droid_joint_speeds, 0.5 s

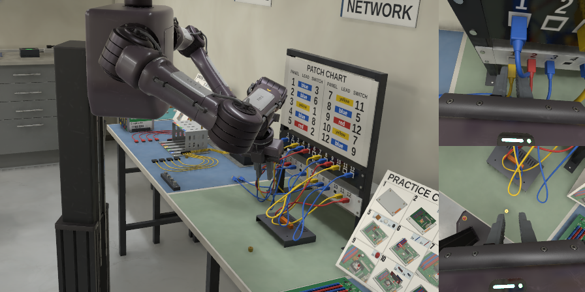R joints 65 28 -81 108 -70 -25 92, 411 36 264, 14 34 -93, 93 -38 0, 23. L joints 50 78 -100 101 3 -42 111, 479 467 160, 63 33 -70, 47 -89 0, 13. Torso joints 925. Base. Camera 336 -1365 805, -4 95 -31, 100 6 4

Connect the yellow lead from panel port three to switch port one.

[0.00, -0.01, 0.00, -0.03, 0.00, 0.01, -0.01, 0.79, 0.02, -0.04, 0.03, -0.08, -0.07, 0.05, 0.03, 1.00, 0.000, -0.001, 0.000, 0.001]
